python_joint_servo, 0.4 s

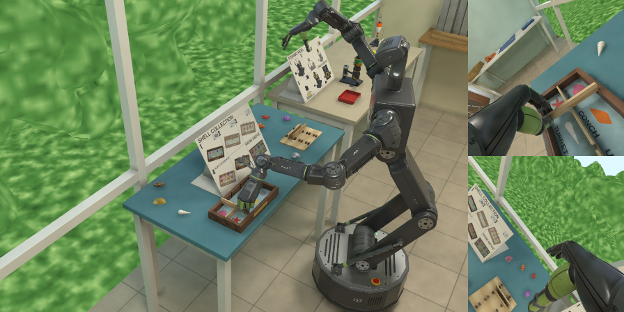R joints 130 43 -84 87 -88 98 -135, 484 -212 511, 0 0 -100, 100 0 0, 96, tips 15 -12 123, 21 106 124, 4 106 125, -13 107 122, -28 104 102. L joints 59 52 -62 71 34 -82 87, 573 492 63, 2 -1 -100, -37 -93 0, 1, tips 15 -38 124, 23 -55 125, 6 -54 126, -10 -42 57, -22 -41 52. Torso joints 441. Base. Camera 256 1972 1398, 20 -79 -57, -97 -24 0
right.servo_j([2.273, 0.742, -1.465, 1.525, -1.536, 1.716, -2.353])
right.gripper.move(0.096)
right.move_thumb(0.015, -0.012, 0.123)
right.move_index(0.021, 0.106, 0.124)
right.move_middle(0.004, 0.106, 0.125)
right.move_ring(-0.013, 0.107, 0.122)
right.move_little(-0.028, 0.104, 0.102)
left.servo_j([1.034, 0.905, -1.074, 1.237, 0.600, -1.433, 1.519])
left.gripper.move(0.001)
left.move_thumb(0.015, -0.038, 0.124)
left.move_index(0.023, -0.055, 0.125)
left.move_middle(0.006, -0.054, 0.126)
left.move_ring(-0.010, -0.042, 0.057)
left.move_little(-0.022, -0.041, 0.052)
torso.move(0.441)
base.move(0.000, 0.000, 0.000)

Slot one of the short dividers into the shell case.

left.servo_j([1.027, 0.888, -1.081, 1.214, 0.586, -1.423, 1.522])
left.gripper.move(0.000)
left.move_thumb(0.016, -0.046, 0.122)
left.move_index(0.023, -0.051, 0.124)
left.move_middle(0.006, -0.050, 0.124)
left.move_ring(-0.011, -0.042, 0.057)
left.move_little(-0.021, -0.040, 0.053)
